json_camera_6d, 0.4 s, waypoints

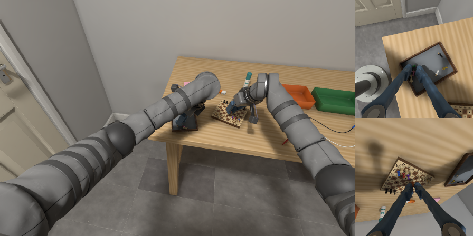R 246 -37 838, -20 27 94, -97 11 -24, 4. L 16 12 813, -33 49 81, 56 -59 58, 12. Camera 629, 0 -70 -71
{"right": {"position": [0.246, -0.037, 0.838], "rotation": [0.170, 0.955, -0.242, -0.965, 0.112, -0.236], "gripper": 0.004}, "left": {"position": [0.016, 0.012, 0.813], "rotation": [-0.760, -0.644, 0.081, 0.561, -0.589, 0.582], "gripper": 0.012}}

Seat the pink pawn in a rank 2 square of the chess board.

{"right": {"position": [0.246, -0.029, 0.847], "rotation": [0.169, 0.955, -0.242, -0.965, 0.111, -0.236], "gripper": 0.004}, "left": {"position": [0.016, 0.017, 0.817], "rotation": [-0.786, -0.618, -0.024, 0.472, -0.624, 0.623], "gripper": 0.012}}
